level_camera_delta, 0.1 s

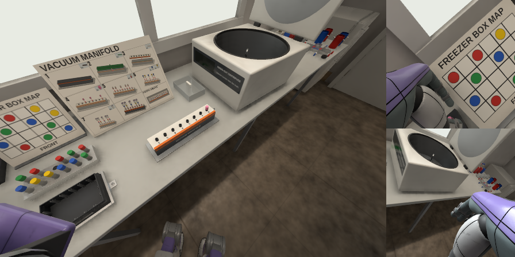R 397 133 105, 0 100 0, 21 0 98, 96, tips 15 -12 123, 21 106 124, 4 106 125, -13 107 122. L -693 339 174, 1 100 0, 43 0 -90, 13, tips 15 -27 125, 15 -66 126, 6 -43 74, -10 -40 66. Base. Head 12 54. Camera 1248, 0 81 58, 100 0 0

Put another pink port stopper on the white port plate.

R500500500500500500500t500500500i500500500r500500500 L457530485500498501499t500500500i500500500m500500500r500500499 B500500500 E501500
